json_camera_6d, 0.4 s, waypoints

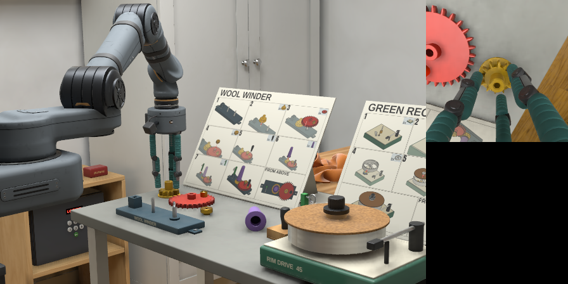R -118 106 1891, 2 98 18, -96 7 -27, 42. Base. Camera 482, -2 -98 -18
{"arm": {"position": [-0.118, 0.106, 1.891], "rotation": [0.277, 0.167, -0.946, -0.961, 0.067, -0.270], "gripper": 0.042}, "base": [0.000, 0.000, 0.000]}

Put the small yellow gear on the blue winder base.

{"arm": {"position": [-0.118, 0.109, 1.891], "rotation": [0.278, 0.173, -0.945, -0.960, 0.078, -0.268], "gripper": 0.016}, "base": [0.000, 0.000, 0.000]}
